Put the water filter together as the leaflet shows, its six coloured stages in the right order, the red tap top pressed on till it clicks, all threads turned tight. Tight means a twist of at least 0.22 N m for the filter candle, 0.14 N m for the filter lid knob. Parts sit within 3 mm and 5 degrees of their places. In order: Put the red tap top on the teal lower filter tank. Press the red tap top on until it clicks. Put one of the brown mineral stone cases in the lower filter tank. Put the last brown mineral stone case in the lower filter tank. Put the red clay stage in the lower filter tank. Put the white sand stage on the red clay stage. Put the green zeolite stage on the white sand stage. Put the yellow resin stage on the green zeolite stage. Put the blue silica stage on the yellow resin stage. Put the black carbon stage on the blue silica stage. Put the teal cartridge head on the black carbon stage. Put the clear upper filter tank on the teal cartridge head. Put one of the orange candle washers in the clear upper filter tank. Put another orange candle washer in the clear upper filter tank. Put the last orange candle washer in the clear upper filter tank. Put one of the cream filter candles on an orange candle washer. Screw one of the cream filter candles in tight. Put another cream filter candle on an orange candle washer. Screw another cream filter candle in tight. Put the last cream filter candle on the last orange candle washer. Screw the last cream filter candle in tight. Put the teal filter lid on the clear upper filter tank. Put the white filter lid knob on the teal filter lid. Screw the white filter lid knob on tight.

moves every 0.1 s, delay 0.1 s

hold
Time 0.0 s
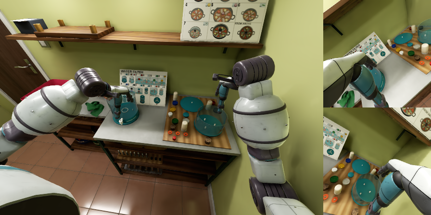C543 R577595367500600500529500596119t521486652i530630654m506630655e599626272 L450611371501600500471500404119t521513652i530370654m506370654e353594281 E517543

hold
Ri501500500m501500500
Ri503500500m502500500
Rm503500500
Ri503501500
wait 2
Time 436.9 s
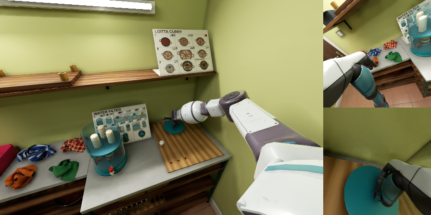C530 R531680469502599510519490598000t524551632i527575635m509554592e585565363 L356616281501600501555500417119t521513652i530370654m506370654e362596148 E467531

R501502500500500500500i502488494m500500496
Rt502512494i502488494m500500496
Rm500500496
Rm500500496
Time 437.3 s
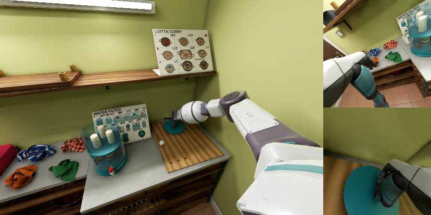C530 R531680469501599510519490598000t524551632i527573635m509554587e585565362 L356616281500600501555500417119t521513652i530370654m506370654e362596148 E467531

Rm500500496
hold
R501498500m500500496
R501494500
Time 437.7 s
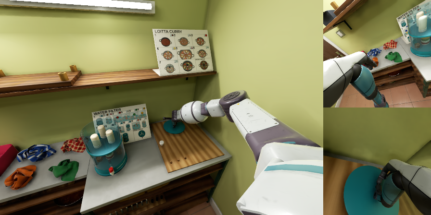C530 R531680469501599510519490598000t524551632i527573635m509554582e585564362 L356616281500600501555500417119t521513652i530370654m506370654e362596148 E467531

R500490500
R499488500t502513493i502487493m500502499
R500486499
R499483499
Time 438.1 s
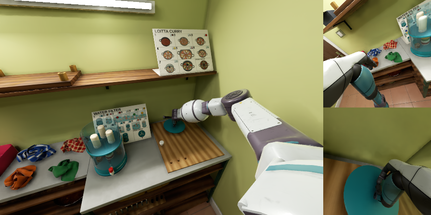C531 R531676469501599510519490598000t524551632i527573635m509555579e587562362 L356616281500600501555500417119t521513652i530370654m506370654e362596148 E467531

R497474497e508484499
R493464494500499500500e511479499
R486458490500498500500e514478497
R482459485499497499500e513481497
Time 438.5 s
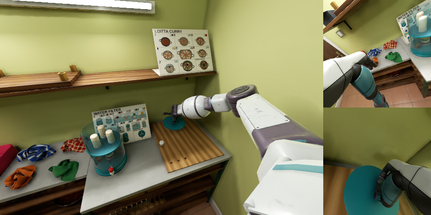C531 R528663467501599511518489598000t524551632i527573635m509556579e593554361 L356616281500600501555500417119t521513652i530370654m506370654e362596148 E467531

R476460482499495500500e511482497
R473461480499494500500e510482496
R470466478499493500500e506485498
R468469477500492500500e504487499
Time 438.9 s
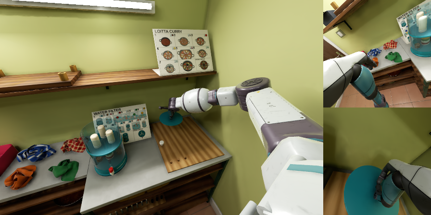C531 R518646459501599511511489599000t524551632i527573635m509556579e597547359 L356616281500600501555500417119t521513652i530370654m506370654e362596148 E467531

R467471476500492500500e502488499
R466470476499491500500e500488499
R465473474499490500500e498489500
R465477473499490500500e497490501
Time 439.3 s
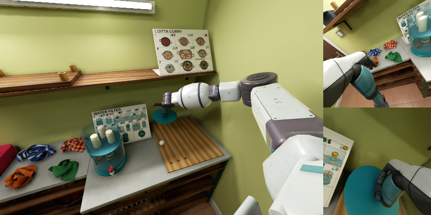C531 R503633448500599511498489599000t524551632i527573635m509556579e597542359 L355616281500600501555500417119t521513652i530370654m506370654e362596148 E467531

R464478474499489500500e496491502
R464476474499489501500e495490502
R464477473500489501500e494490502
R464476474500488500500e492490502
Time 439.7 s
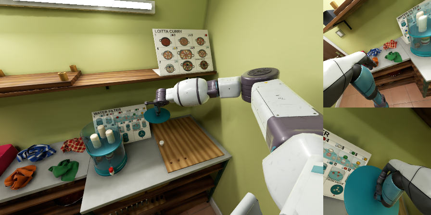C531 R488623436498599510482490598000t524551632i527573635m509556579e596537359 L356616280501600500555500417119t521513652i530370654m506370654e362596148 E467531

R464477473499488500500e490490503
R463477474499488501500e489489503
R464479474500488500500e488490504
R464477474500488500500e487489504
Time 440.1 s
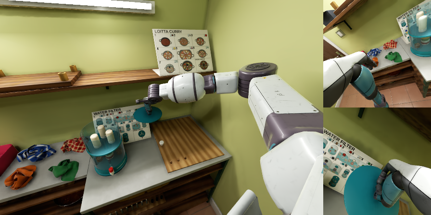C531 R472614424496599510464489593000t524551632i527573635m509556579e590533361 L356616281500600500555500417119t521513652i530370654m506370654e362596148 E467531

R465477473499489500500e485490504
R464475473499489501500e484488503
R463477473500488501500e482487503
R463480473500488500500e480488504
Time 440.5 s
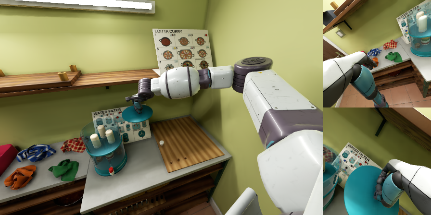C531 R456603413494599509449489585000t524551632i527573635m509556579e583528363 L355616281500600501555500417119t521513652i530370654m506370654e362596148 E467531

R463479473499489500500e479489504
R463478473499489500500e478489504
R463478473500490501500e477488503
R464481473500490500500e475489503
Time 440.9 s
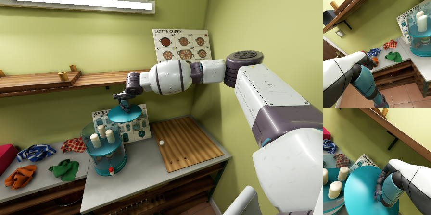C531 R440594400493599508435490575000t524551632i527573635m509556579e573523364 L356616281500600500555500417119t521513652i530370654m506370654e362596148 E467531

R462482472500490500500e473489502
R462487471499491501500e471491502
R463494472500492501500e471495503
R466502475500492500500e471500503
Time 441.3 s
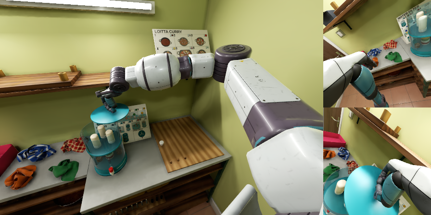C531 R423588388492599507425490565000t524551632i527573635m509556579e560519365 L355616281500600500555500417119t521513652i530370654m506370654e362597148 E467531

R473511481500494500500e476504503
R481515487500497501500e482506502
R491523492499498501500e489511503
R496518497
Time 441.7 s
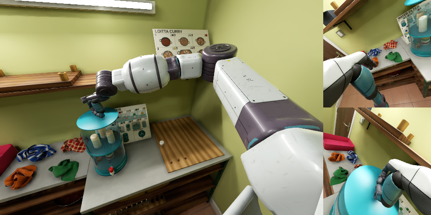C530 R413594380492600506420490560000t524551632i527573635m509556579e552521366 L356616281501600500555500417119t521513652i530370654m506370654e362596148 E467531

R499511499
R500504499500500500500
hold
hold
